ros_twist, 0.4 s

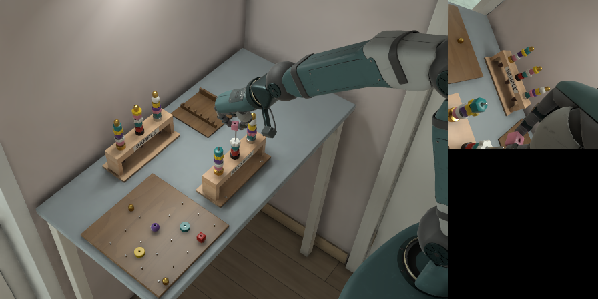R 567 70 193, 15 -26 -95, 86 50 0, 5, tips 16 33 124, 15 60 126, 7 44 68. Base. Camera -91 673 1090, 51 -44 -74, -64 -76 2

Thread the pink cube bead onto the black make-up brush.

twist: {linear: {x: 0.006, y: -0.013, z: -0.037}, angular: {x: 0.00, y: 0.00, z: -0.02}}
gripper: {position: 0.000}
thumb: {thumb_x: 0.000, thumb_y: 0.000, thumb_z: 0.000}
index: {index_x: 0.000, index_y: 0.000, index_z: 0.000}
middle: {middle_x: 0.000, middle_y: 0.000, middle_z: 0.000}
cmd_vel: {linear: {x: 0.000, y: 0.000}, angular: {z: 0.000}}
